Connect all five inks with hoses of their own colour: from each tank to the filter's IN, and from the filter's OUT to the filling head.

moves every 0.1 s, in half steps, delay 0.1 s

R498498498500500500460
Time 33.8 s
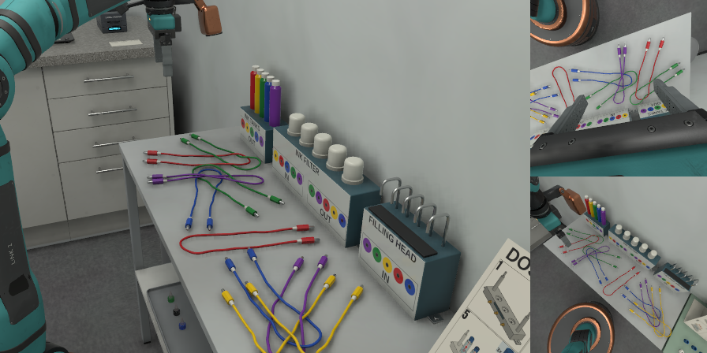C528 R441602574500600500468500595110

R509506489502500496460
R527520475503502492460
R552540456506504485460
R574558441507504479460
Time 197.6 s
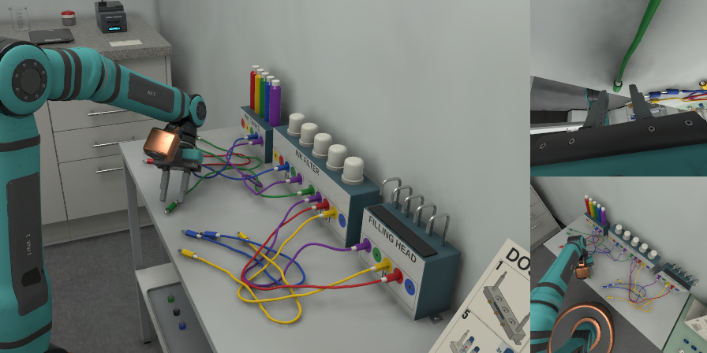C528 R447675541490575435599500485035

R499514496494500501500
R498508498
hold
hold
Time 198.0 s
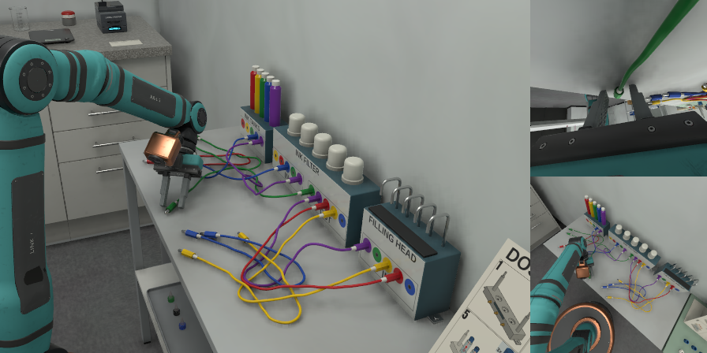C528 R447678541490572432599500485035

R498498498500500500465
hold
hold
hold
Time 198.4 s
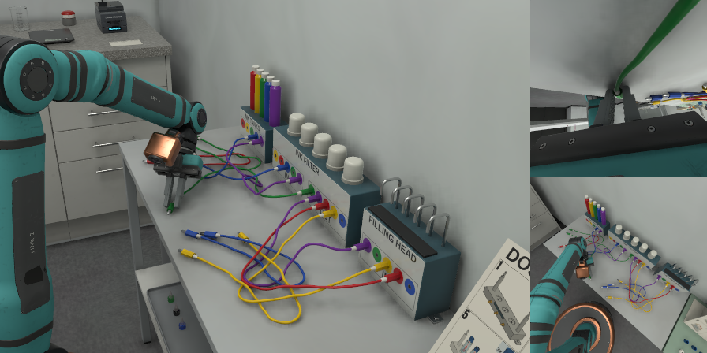C528 R447678541490572432599500485013

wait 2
R509456489508494499500
R523414481516486498500
R539376467514476498500
R548364458508466499500
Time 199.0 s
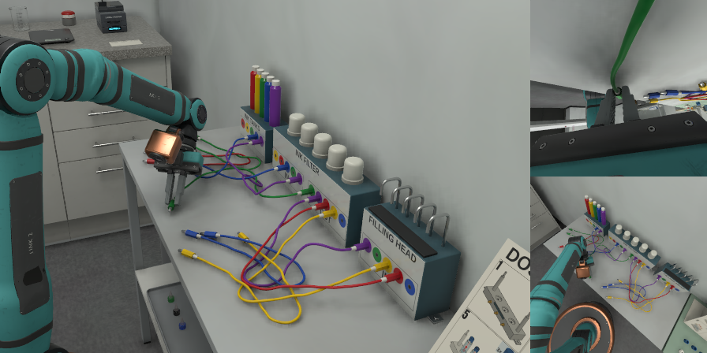C528 R448674540491574434599501487013

R557364453496460498500
R563364450488458498500
R568364444486456496500
R570370440486454496500
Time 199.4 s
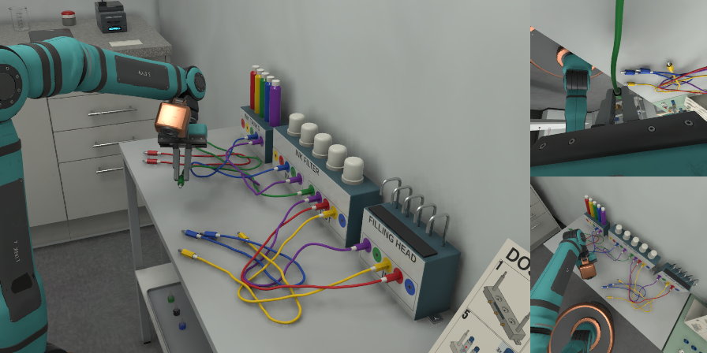C528 R456653534504576435600500506011

R572390439490450497500
R575416437492448497500
R579448436496446498500
R579470434496446498500
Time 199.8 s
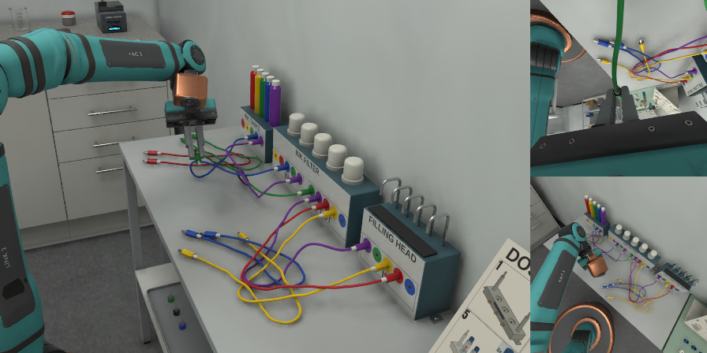C528 R467636525521572434595501531011

R579486434498446498500
R579494436499446496500
R581498436499446496500
R581498436499446496500
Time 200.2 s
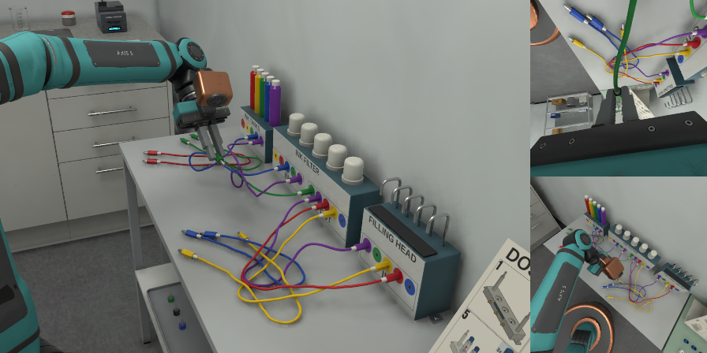C528 R479632515538571441583501556011

R581498436498446498500
R579498436500444498500
R579498436500444498500
R577498435501446496500
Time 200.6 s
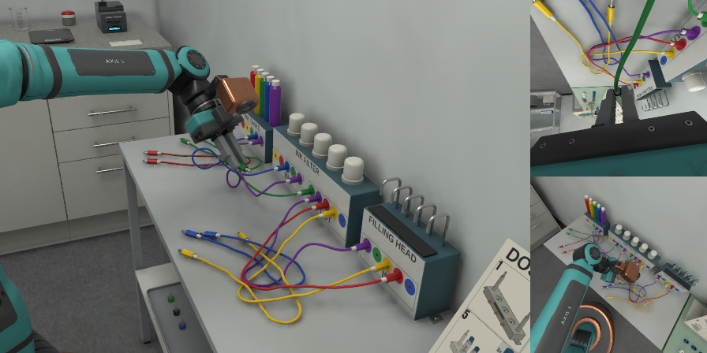C528 R492632506554571454564501577011

R572498441501450496500
R563498448501456496500
R552498458501464496500
R541500467501472496500
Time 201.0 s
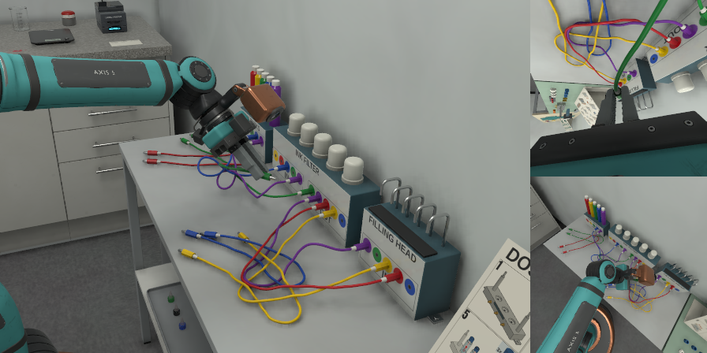C528 R503632496564571470542500591011

R525500477500482498500
R514498488
hold
hold
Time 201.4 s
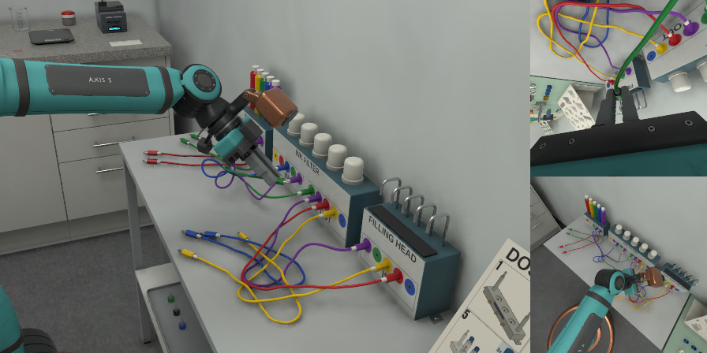C528 R509632492568570479530500595011

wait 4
R498500500
hold
hold
R498498500
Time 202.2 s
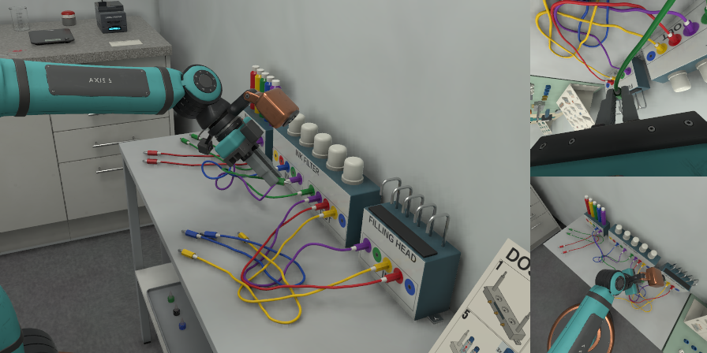C528 R509633492568570479530500595011

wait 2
R509506493500492500500
R520514484498484500500
R536526472498476498500
R547534466500470498500
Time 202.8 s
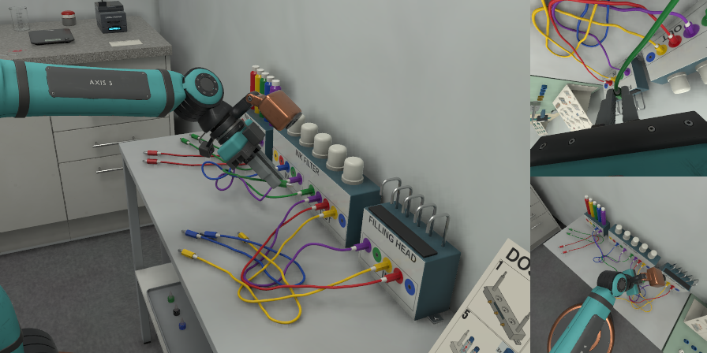C528 R511634491569570482526500597011

R553540461500466498500
R556540459500464498500
R558540459500462498500
R556542459500462498500
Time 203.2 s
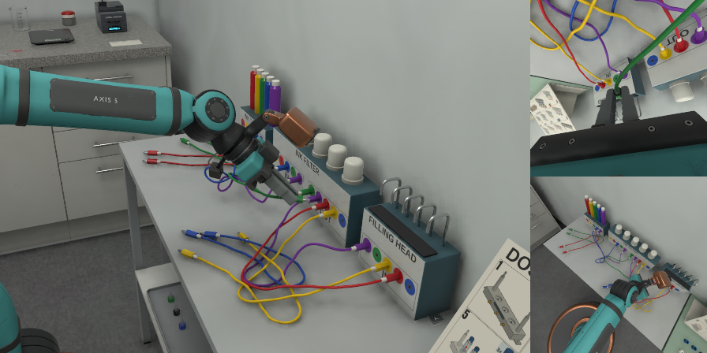C528 R519640486571570494508500600011

R558542457500462498500
R556540457501464496500
R553536461501466496500
R547532464501470496500
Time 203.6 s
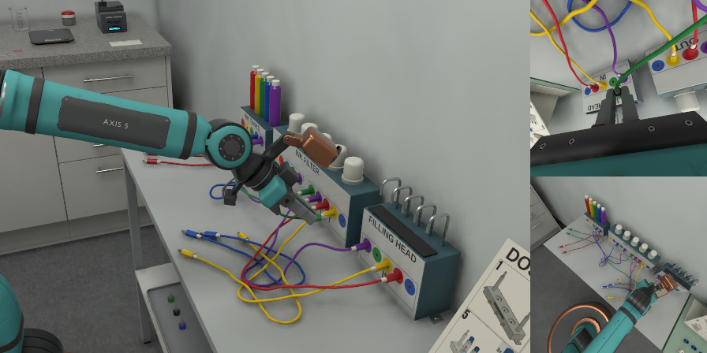C528 R528647480572569509488500599011

R538524471498476498500
R529520478498482498500
R518512486500488498500
hold
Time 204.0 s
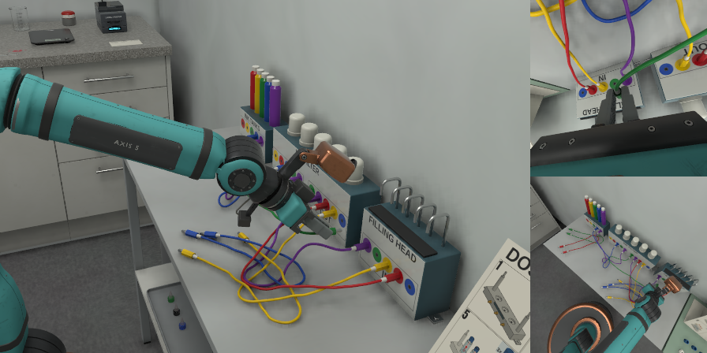C528 R534652475571569518475500597011

R502500496500496500500
R500498498
hold
hold
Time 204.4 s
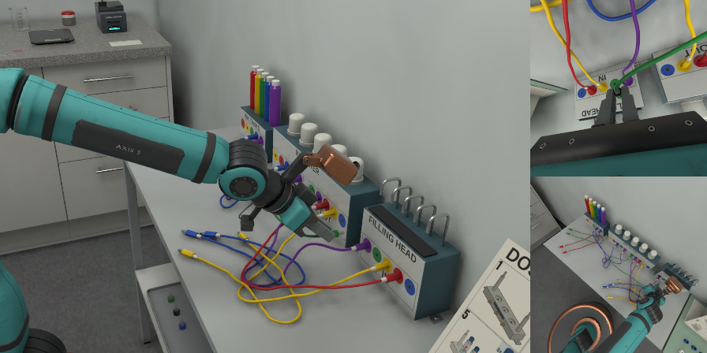C528 R535652475570568520473500596011

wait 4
R502500498
R517510492500494500500
R536522487500486500500
R552534485500480500500
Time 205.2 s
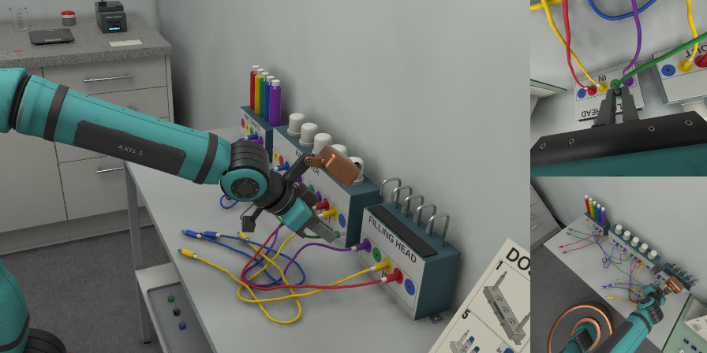C528 R536653474570569520472500596011

R563538484500480498500
R560536490500482498500
R549528494500488498500
R531518498
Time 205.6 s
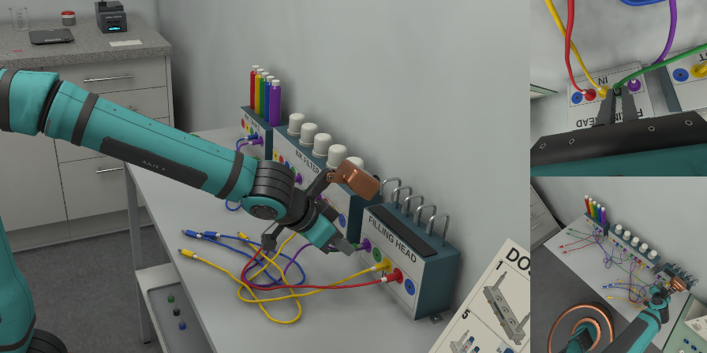C528 R545659473568568528462500593011

hold
hold
hold
hold
hold
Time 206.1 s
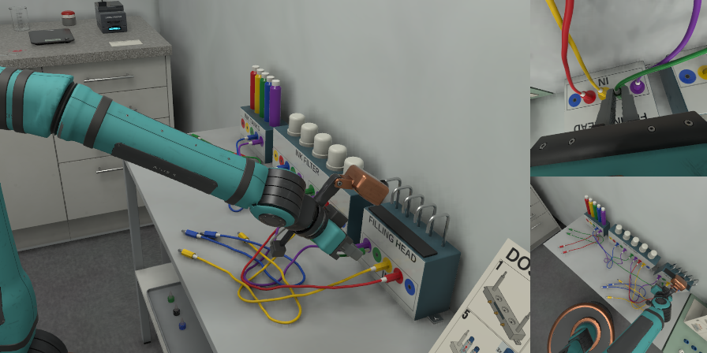C528 R548661472567568529461500592011

R506512501504498502500
R512524504508498503500
R519528507511498506500
R521522509511500506500
R521510511513500506500
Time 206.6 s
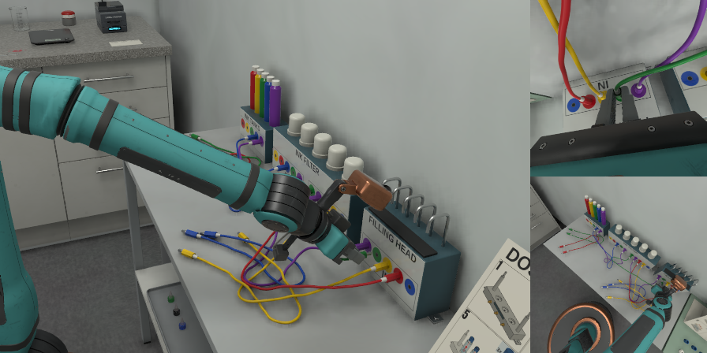C528 R550664473566568531460496592011

R519502510512500504500
R521500511510500503500
R523498511
R525498511500500498500
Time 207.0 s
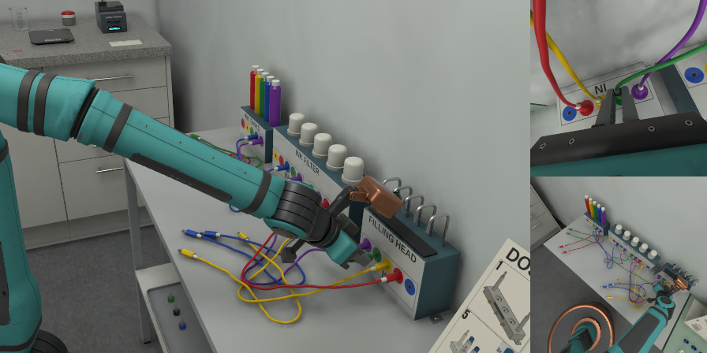C528 R553665474564568536461489591011

R527500512497500494500
R523500511495500491500
R525500509491500491500
R521500509491500491500
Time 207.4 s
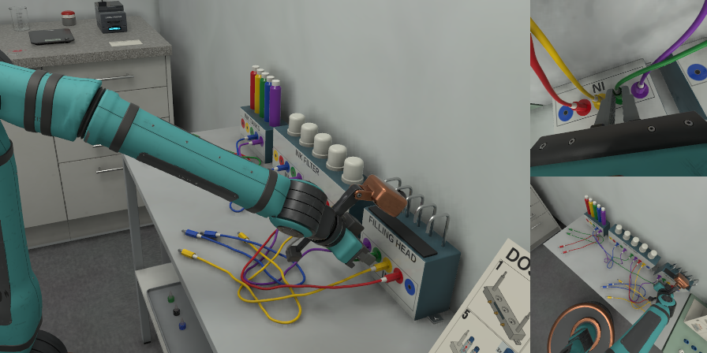C528 R555665476564568535460490591013

R519500509489500491500
R521502509491500489500
R521502509491500491500
hold
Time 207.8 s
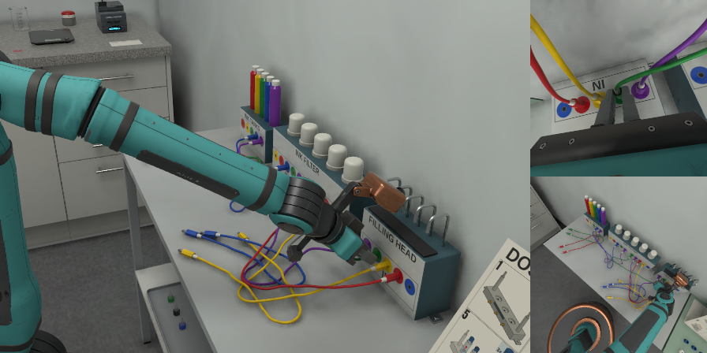C528 R556665476566568532460496592013

R519502509497500494500
hold
hold
hold
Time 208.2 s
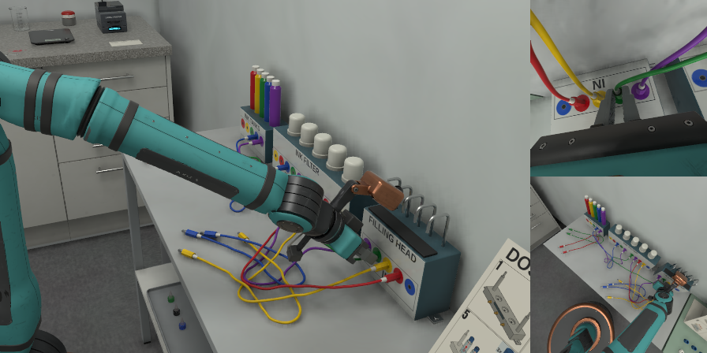C528 R556665476567568530460499592013

R510500503498500498500
R500498500498500500500
R498498498
hold
R498498500
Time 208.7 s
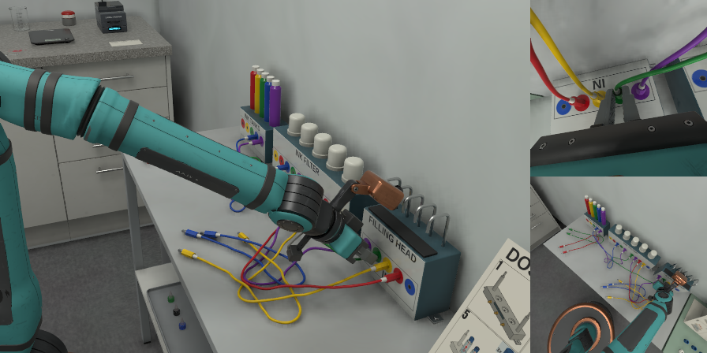C528 R556665476567568529460500592013

hold
hold
R498498500500500500513
hold
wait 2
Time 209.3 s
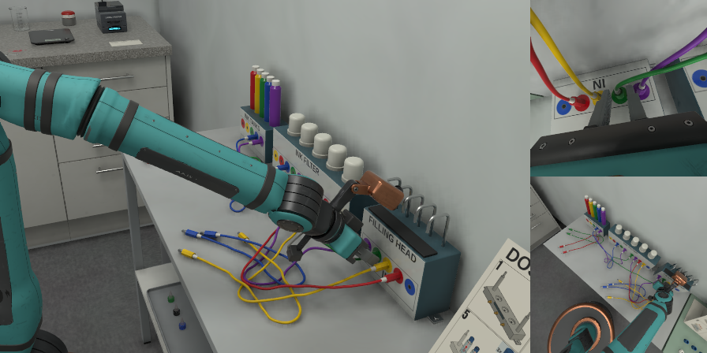C528 R556665476567568529460500592026

R496494499
R486474498500498500500
R474450497500494500500
R458432501500482500500
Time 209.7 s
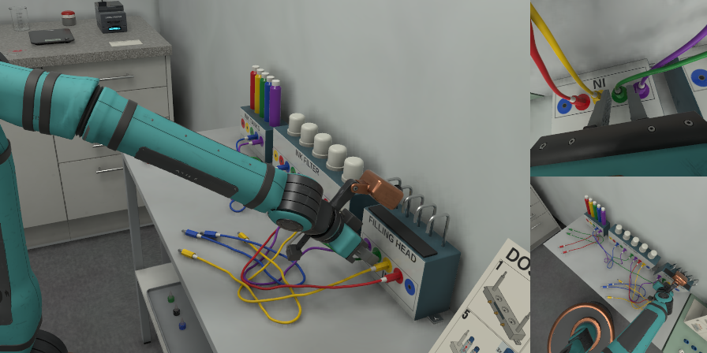C528 R555664475567568530460500591026

R445430507500468500503
R442446515500456500500
R441464521498450500500
R442480525500448500500
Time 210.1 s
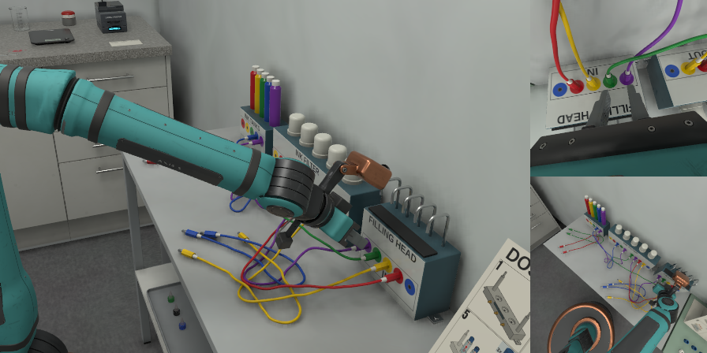C528 R547654476561568540446500584029

R444488527500446502500
R444490527500446502500
R444492527500446502500
R444496527500446502500
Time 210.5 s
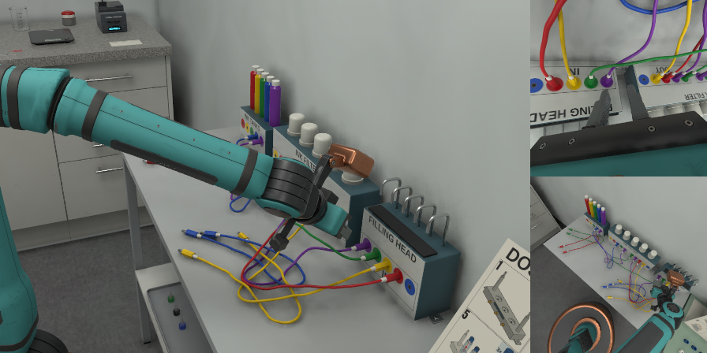C528 R539653480548569555424500565029

R444496527500446500500
R444498527500446500500
R444498527500446500500
R444498527500446502500
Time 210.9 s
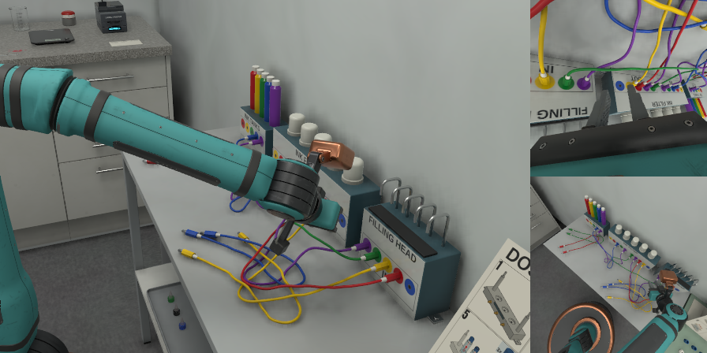C528 R531652485531569565409501542029

R444498527500446502500
R444498527500446502500
R444498527500446502500
R444498527500446502500
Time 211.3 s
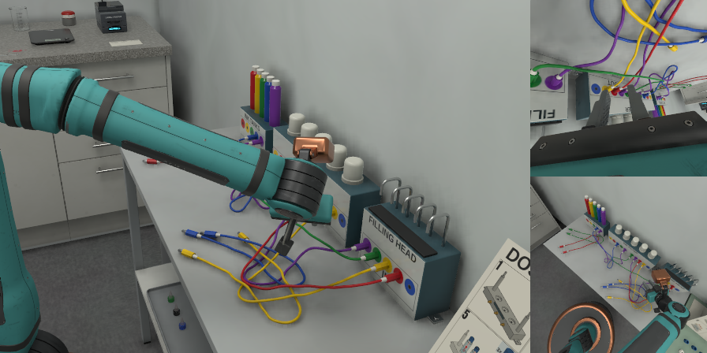C528 R522652489511570571401501514029

R444500527500446502500
R446500527498446502500
R444500527498446502500
R444498527498448500500
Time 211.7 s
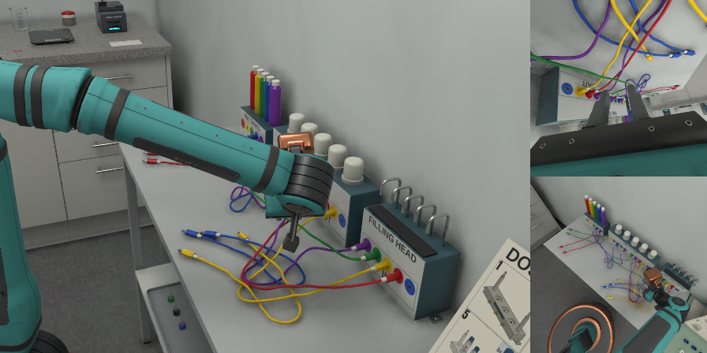C528 R514653493490570571401500486029

R444498525500448500500
R444498527500446500500
R444498527500446502500
R444498527500446502500
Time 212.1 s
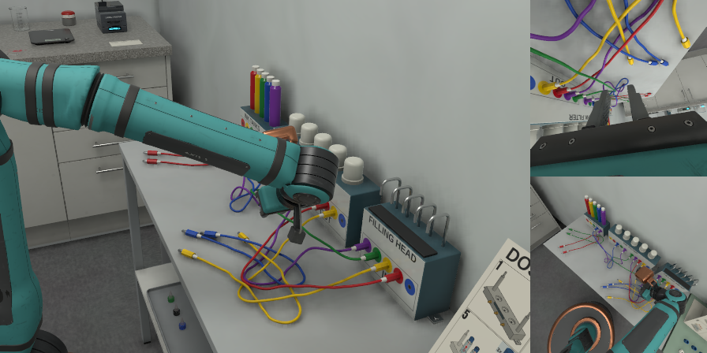C528 R506652497471571565409501459029

R444498527500446500500
R444502525500446500500
R446506525498446500500
R446514527498448500500
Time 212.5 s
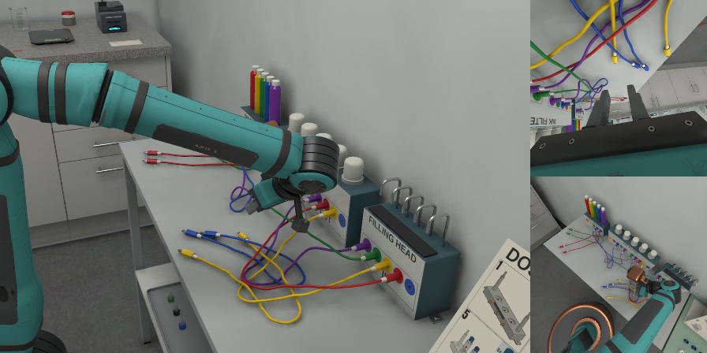C528 R498653501454571554424500435029

R446520527498448500500
R444526527500448500500
R444530525500448500500
R449530524500452500500
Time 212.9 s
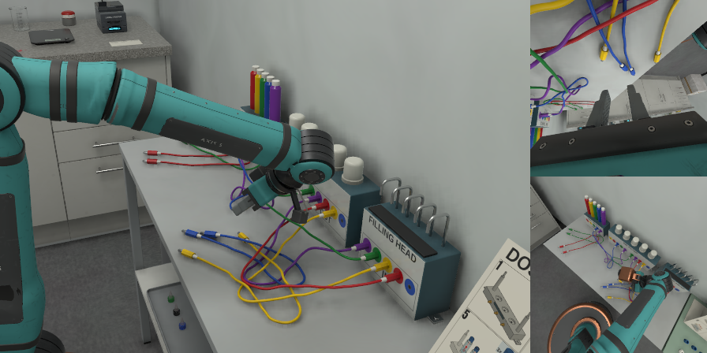C528 R489656505442571538445500416029

R455526520500456500500
R464520515500466500500
R472516513500474500500
R483510508500484500500
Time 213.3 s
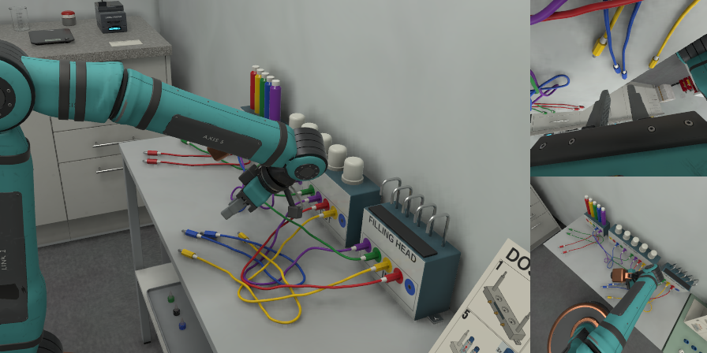C528 R483660508435572524466500406029

hold
hold
hold
hold
R488510502500502500493
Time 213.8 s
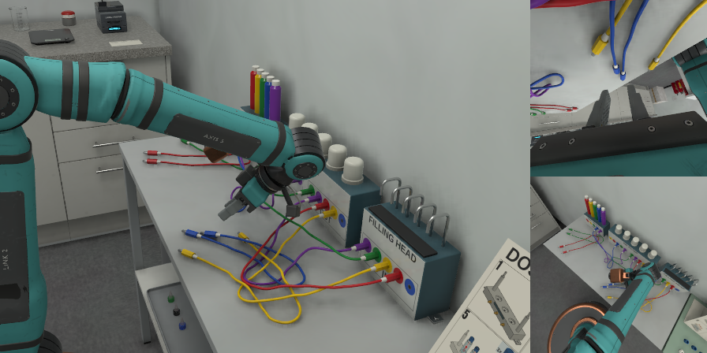C528 R481662509433572520471500404029

R477526505498504498500
R461548509499506494500
R452564512497506492500
R454566512
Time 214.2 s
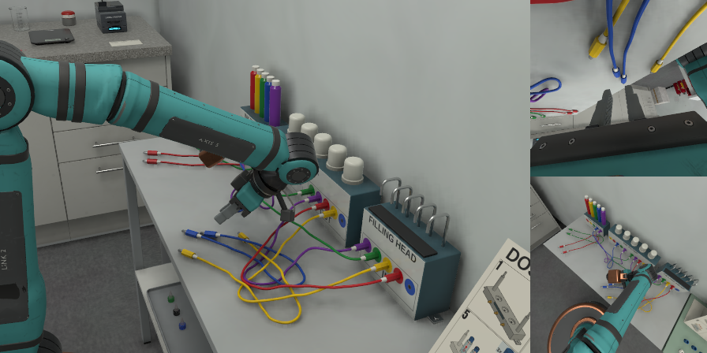C528 R478666510435573521469500405022

R467556508499504496500
R481544506
R490532503500502498500
R494524501
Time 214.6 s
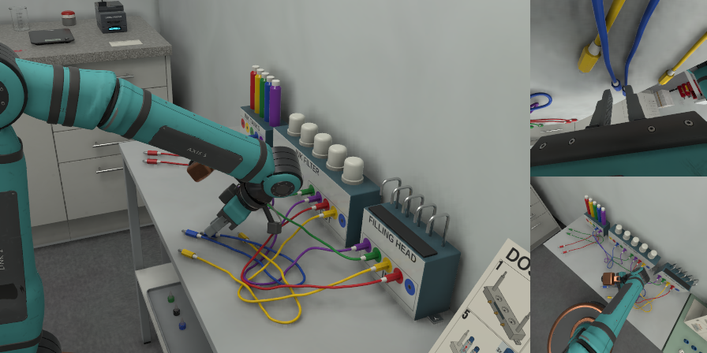C528 R473675512437574522467500406022

R496516499
hold
hold
R498506500500500500478
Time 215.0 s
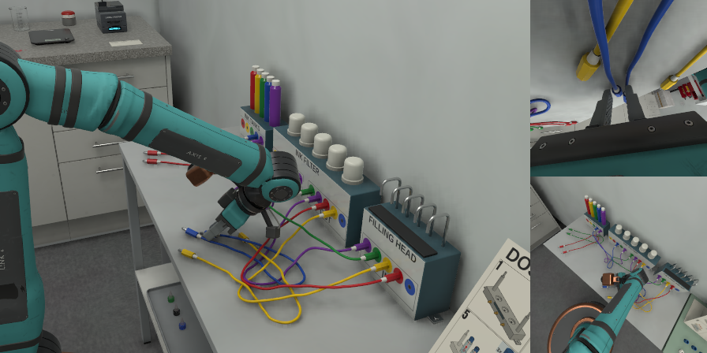C528 R473677512437574522467500406022

hold
hold
hold
hold
hold
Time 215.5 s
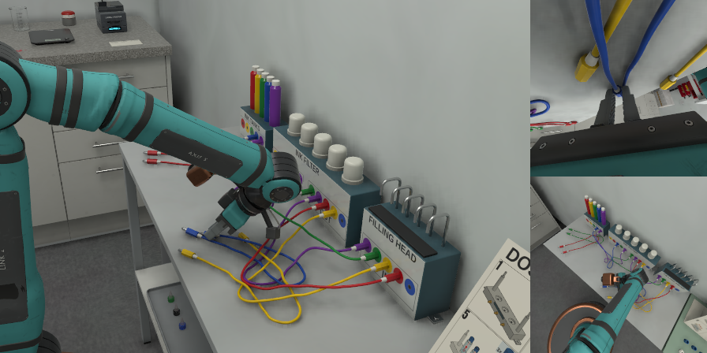C528 R473677512436574522467499406013

R502478500501506496500
R508450499500514498500
R519422496502528498500
R527406491502540500500
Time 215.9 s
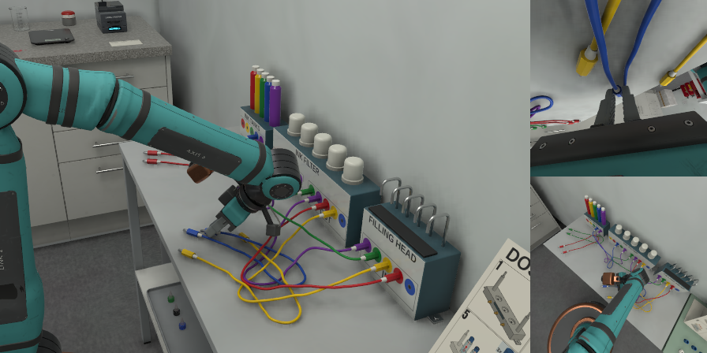C528 R473674512438575524463499407013

R536404490502548502500
R537408491502550502500
R539414491502552502500
R539418491502552502500
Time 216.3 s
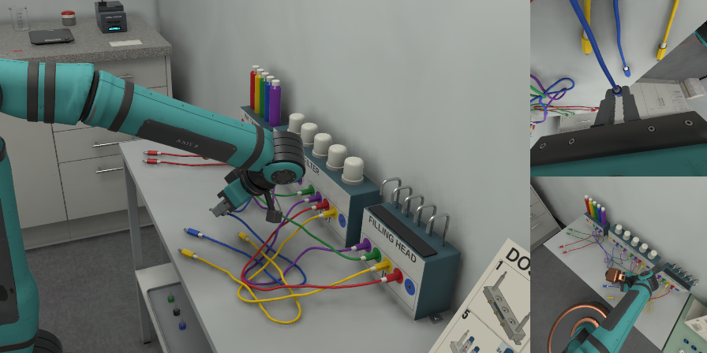C528 R479660510445574539442499419013

R540422489504554502500
R540428489504554502500
R539438491504554501500
R539454491502552500500
